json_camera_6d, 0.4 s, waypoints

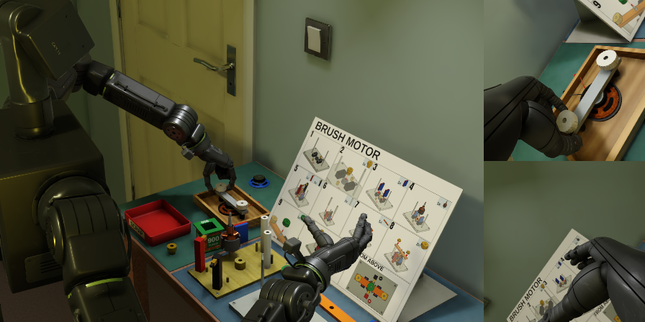R 165 105 1197, -2 -59 81, 100 -1 1, 81, tips 13 -10 103, 18 89 104, 3 90 105, -11 90 102, -24 88 86. L -55 65 1712, -3 89 45, -98 6 -19, 21, tips 12 -16 104, 13 -63 105, 5 -36 62, -8 -34 55, -18 -32 50. Base. Camera 884, 0 -89 -45
{"right": {"position": [0.165, 0.105, 1.197], "rotation": [-0.004, -0.806, -0.591, 1.000, -0.013, 0.011], "gripper": 0.081, "thumb": [0.013, -0.010, 0.103], "index": [0.018, 0.089, 0.104], "middle": [0.003, 0.090, 0.105], "ring": [-0.011, 0.090, 0.102], "little": [-0.024, 0.088, 0.086]}, "left": {"position": [-0.055, 0.065, 1.712], "rotation": [0.195, 0.450, -0.872, -0.980, 0.060, -0.188], "gripper": 0.021, "thumb": [0.012, -0.016, 0.104], "index": [0.013, -0.063, 0.105], "middle": [0.005, -0.036, 0.062], "ring": [-0.008, -0.034, 0.055], "little": [-0.018, -0.032, 0.050]}, "base": [0.000, 0.000, 0.000]}

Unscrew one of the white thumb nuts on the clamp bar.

{"right": {"position": [0.165, 0.105, 1.197], "rotation": [-0.004, -0.807, -0.590, 1.000, -0.012, 0.011], "gripper": 0.081, "thumb": [0.013, -0.010, 0.103], "index": [0.018, 0.089, 0.104], "middle": [0.003, 0.090, 0.105], "ring": [-0.011, 0.090, 0.102], "little": [-0.024, 0.088, 0.086]}, "left": {"position": [-0.052, 0.063, 1.713], "rotation": [-0.577, 0.368, -0.729, -0.817, -0.273, 0.509], "gripper": 0.021, "thumb": [0.012, -0.016, 0.104], "index": [0.012, -0.063, 0.105], "middle": [0.005, -0.036, 0.061], "ring": [-0.008, -0.034, 0.055], "little": [-0.018, -0.033, 0.051]}, "base": [0.000, 0.000, 0.001]}
